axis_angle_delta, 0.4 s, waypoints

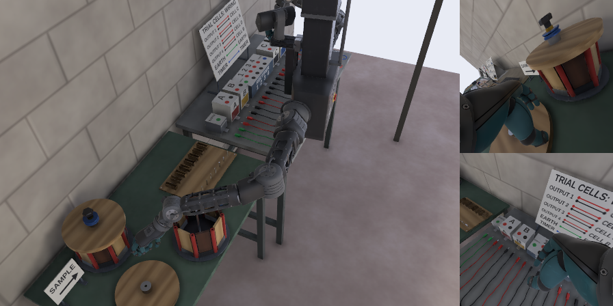R 252 -320 337, -38 28 -88, 92 6 -38, 13, tips 15 27 125, 15 66 126, 6 43 74, -10 40 66. L 439 838 96, 9 7 -99, -69 -72 -11, 54, tips 15 -12 124, 24 -82 125, 6 -82 125, -10 -41 66. Base. Camera -206 1506 1434, 27 -65 -71, -94 -33 -6

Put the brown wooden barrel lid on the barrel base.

right position: 0.0 0.0 0.0; thumb: 0.0 0.0 0.0; index: 0.0 0.0 0.0; middle: 0.0 0.0 -0.1; ring: 0.0 0.0 0.0
left position: -4.1 10.8 -1.4; rotation: 0.12 -0.01 0.99 15.3; gripper: 5.4; thumb: 0.0 -0.1 0.0; index: 0.0 0.1 0.0; middle: 0.0 0.1 0.0; ring: 0.0 0.0 -0.1
base: 0.0 0.0 0.0
